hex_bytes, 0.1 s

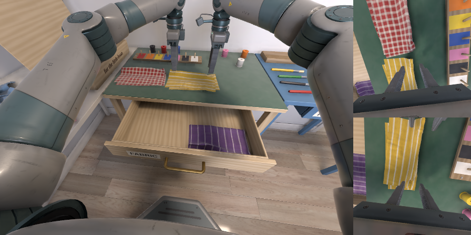R 174 333 615, 0 100 -1, 12 1 99, 49. L -9 333 642, 1 100 -1, 12 1 99, 51. Base. Camera 1192, 0 76 65, 100 0 0

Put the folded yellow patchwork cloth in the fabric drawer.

8008008008008008009D47FF7F88078008008009A5800800800
